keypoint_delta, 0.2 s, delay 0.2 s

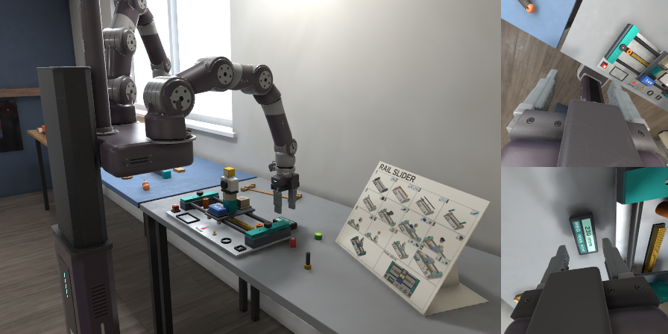R 119 494 1356, 0 100 0, -78 0 -63, 58. L -351 216 1616, 0 100 0, 85 0 -53, 85. Base. Camera 567, 0 24 97, 100 1 0

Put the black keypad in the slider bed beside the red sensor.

R501550499499501500500500498 L500500500501500500501500500 B500500500
